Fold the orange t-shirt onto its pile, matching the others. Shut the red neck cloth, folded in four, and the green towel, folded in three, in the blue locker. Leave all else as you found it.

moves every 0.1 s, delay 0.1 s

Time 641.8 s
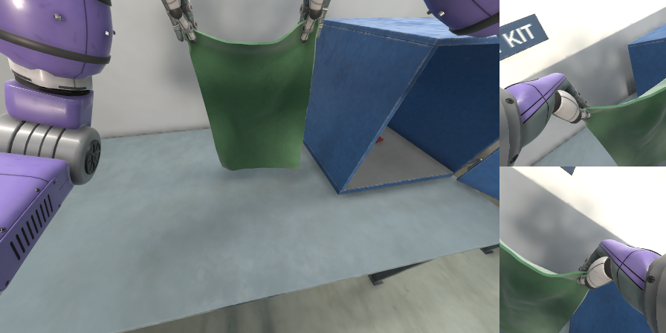C544 R530511362490594534495466594000t515542624i522552626m504549625r487547622e591514289 L471510362522592532496534406000t518461625i521447626m504455624r487453622e429538297 E500545

B479497503
R500498495500500499500 B470495505
B461494506
B453492508
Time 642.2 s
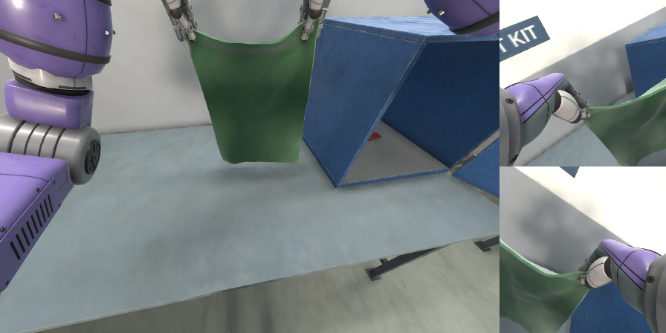C545 R530511362491594533495466594000t515542624i522552626m504549625r487547622e591514290 L471510362522592532496534406000t518461625i521447626m504455624r487453622e429538299 E500545

B446491509
B441490510
B438490510
R500500501 B433489510
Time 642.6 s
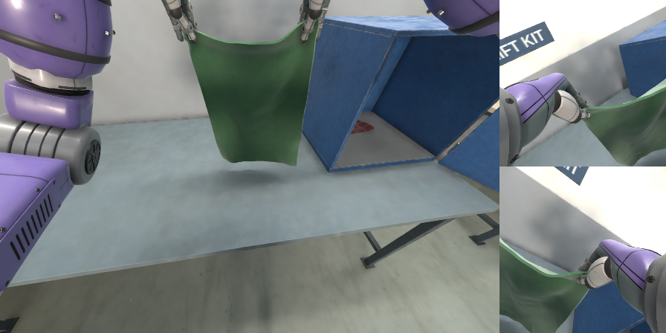C544 R530511362491594533495466594000t515542624i522552626m504549625r487547622e591513292 L471510362522592532496534406000t518461625i521447626m504455624r487453622e429538301 E500545

B432489511
B432489511
B433489511
B436489510
